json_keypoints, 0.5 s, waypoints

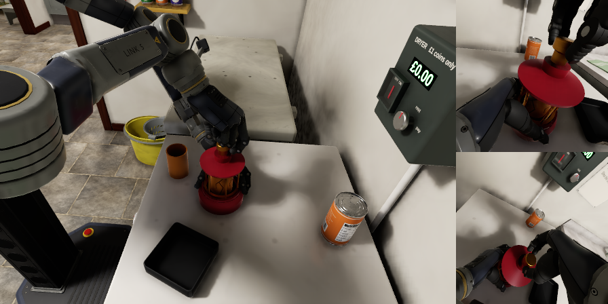R 552 -33 182, 1 1 -100, 95 -30 0, 33, tips 15 22 124, 24 71 125, 7 71 125, -10 41 66, -22 40 59. L 551 -29 33, -3 -77 -64, -100 4 0, 96, tips 15 14 122, 21 -104 124, 4 -108 125, -12 -106 122, -28 -102 103. Base. Camera 565 -485 556, -1 75 -66, 100 5 5
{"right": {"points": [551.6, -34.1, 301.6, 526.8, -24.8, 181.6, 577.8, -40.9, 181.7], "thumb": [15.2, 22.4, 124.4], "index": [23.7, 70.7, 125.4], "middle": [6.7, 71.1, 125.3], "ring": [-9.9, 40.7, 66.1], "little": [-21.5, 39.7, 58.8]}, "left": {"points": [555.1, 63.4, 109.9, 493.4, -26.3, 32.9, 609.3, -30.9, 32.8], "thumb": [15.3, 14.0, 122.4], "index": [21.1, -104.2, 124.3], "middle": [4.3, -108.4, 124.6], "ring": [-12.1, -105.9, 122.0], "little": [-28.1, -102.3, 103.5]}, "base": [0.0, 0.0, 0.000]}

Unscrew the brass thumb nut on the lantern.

{"right": {"points": [551.4, -33.3, 301.6, 540.6, -22.2, 181.6, 562.4, -44.1, 181.6], "thumb": [15.0, 29.0, 124.0], "index": [23.7, 64.8, 125.4], "middle": [6.6, 65.1, 125.3], "ring": [-9.9, 40.8, 65.8], "little": [-20.9, 39.2, 59.4]}, "left": {"points": [553.4, 62.7, 107.8, 494.6, -27.0, 30.6, 605.0, -31.6, 30.9], "thumb": [11.2, -17.9, 127.4], "index": [19.1, -88.5, 127.4], "middle": [5.4, -93.7, 126.3], "ring": [-11.1, -97.0, 123.9], "little": [-28.1, -102.3, 103.6]}}
